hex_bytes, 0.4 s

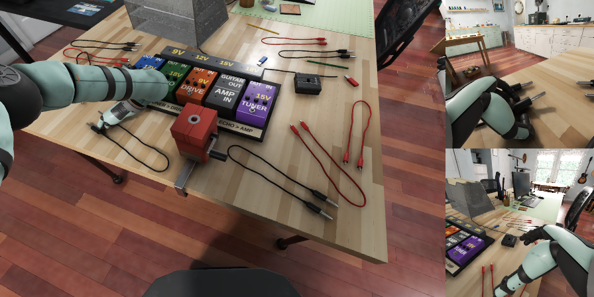R 364 204 258, -62 76 16, 25 0 97, 81, tips 13 -10 103, 18 89 104, 3 90 105. L -338 473 404, -53 77 37, 57 0 82, 15, tips 14 -20 91, 14 -58 91, 5 -36 61. Base. Head -1 44. Camera 474, 0 84 54, 100 0 0

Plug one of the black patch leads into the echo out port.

8008008008008008000008008008008008008008008008007FB7B6808800800800FFF8157587C681B8977C48017FD7AA800800800800800
